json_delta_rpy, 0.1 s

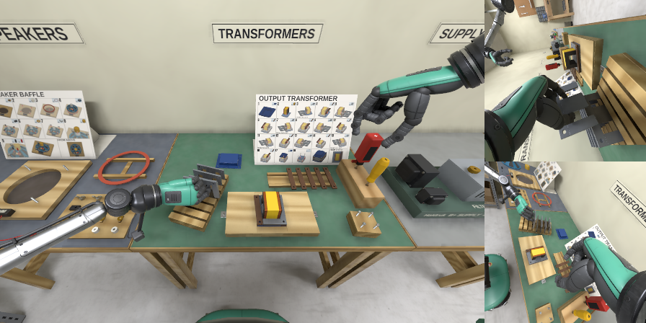R 397 -262 370, -13 12 -98, 71 71 0, 25, tips 15 19 124, 15 75 125, 6 43 74, -10 40 66, -21 39 60. L 457 131 126, 83 -28 -49, 27 96 -8, 20, tips 16 -23 124, 16 -70 126, 7 -45 63, -10 -42 56, -22 -42 51. Base. Head 0 42. Camera 100 0 584, 72 0 -70, 0 -100 0

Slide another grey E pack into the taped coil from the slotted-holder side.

{"right": {"grip": 0.26}, "left": {"position": {"x": -2.4, "y": -11.1, "z": 9.8}, "rotation": {"roll": -1.7, "pitch": 3.4, "yaw": 1.3}, "grip": 0.05}}
